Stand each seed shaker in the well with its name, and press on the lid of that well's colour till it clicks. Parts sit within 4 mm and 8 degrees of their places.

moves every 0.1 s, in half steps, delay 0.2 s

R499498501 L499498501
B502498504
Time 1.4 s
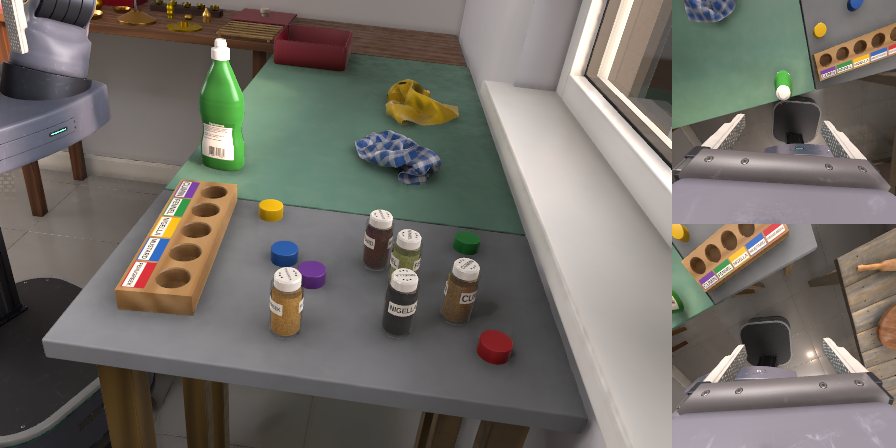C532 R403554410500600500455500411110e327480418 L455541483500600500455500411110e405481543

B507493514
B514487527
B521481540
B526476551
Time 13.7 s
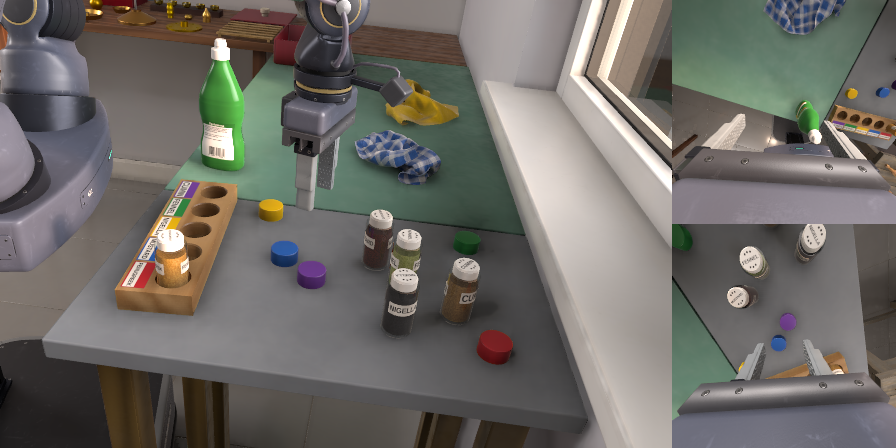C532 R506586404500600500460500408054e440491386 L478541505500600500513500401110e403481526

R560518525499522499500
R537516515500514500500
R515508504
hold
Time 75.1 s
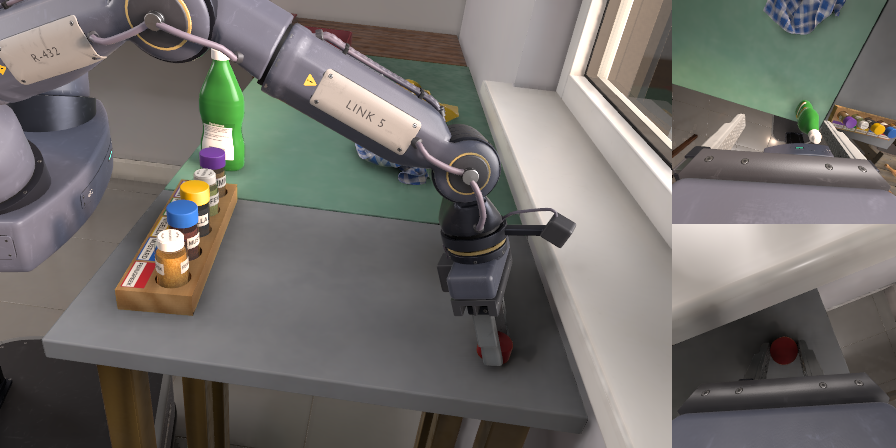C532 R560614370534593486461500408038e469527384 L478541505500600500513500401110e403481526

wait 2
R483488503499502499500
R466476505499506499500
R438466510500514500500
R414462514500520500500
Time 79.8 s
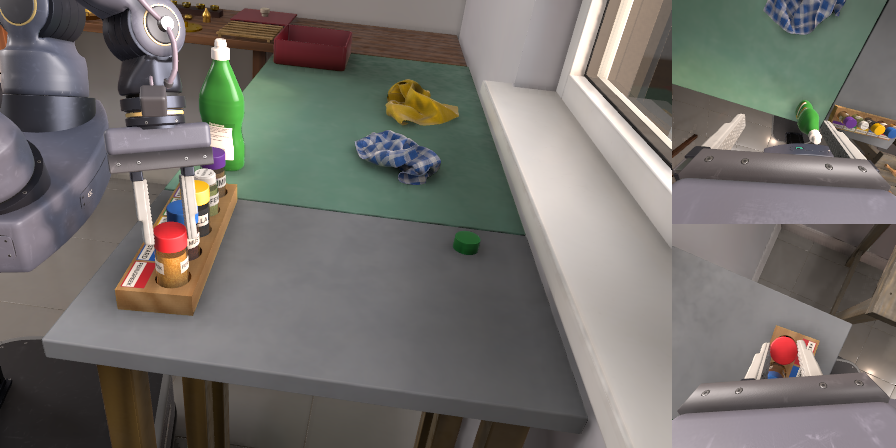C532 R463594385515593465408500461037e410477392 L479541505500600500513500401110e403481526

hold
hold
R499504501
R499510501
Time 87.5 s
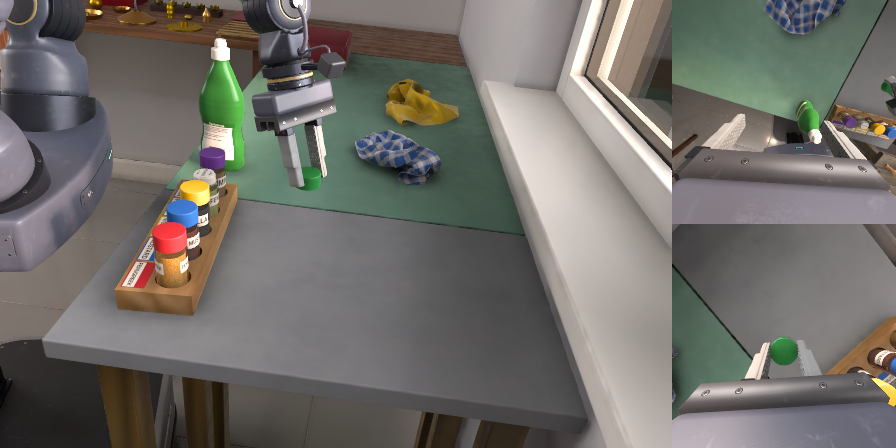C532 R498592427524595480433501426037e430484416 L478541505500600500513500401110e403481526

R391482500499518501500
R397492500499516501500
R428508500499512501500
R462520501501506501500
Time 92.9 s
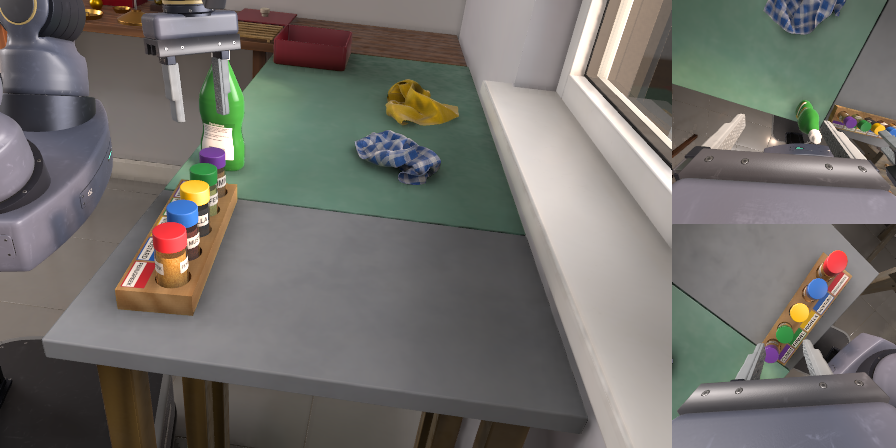C532 R464573428510599488421500439054e405476393 L478541505500600500513500401110e403481526

hold
hold
hold
hold
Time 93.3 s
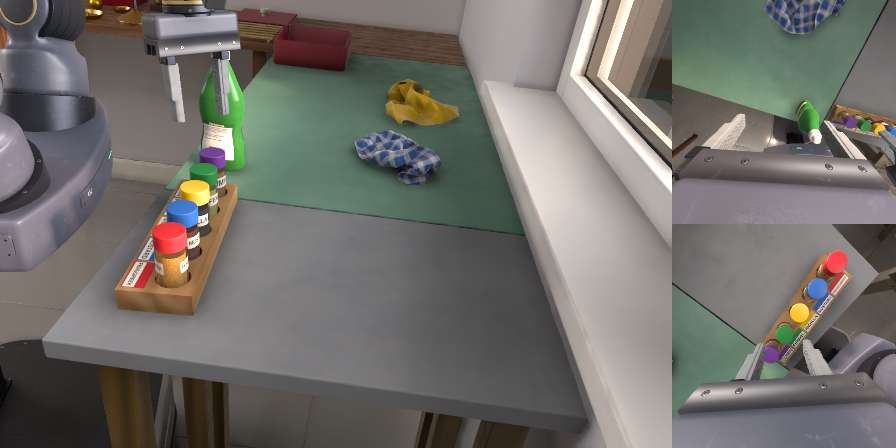C532 R464573428510599488421500439054e405476393 L478541505500600500513500401110e403481526

hold
hold
hold
hold
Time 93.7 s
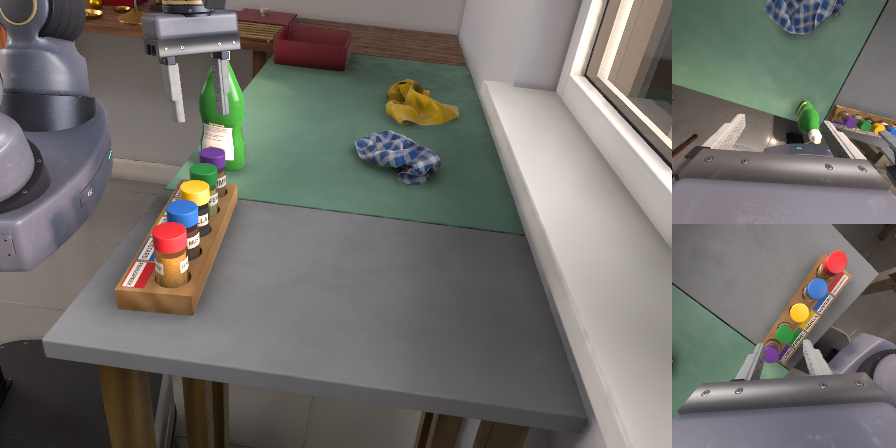C532 R464573428510599488421500439054e405476393 L478541505500600500513500401110e403481526

done
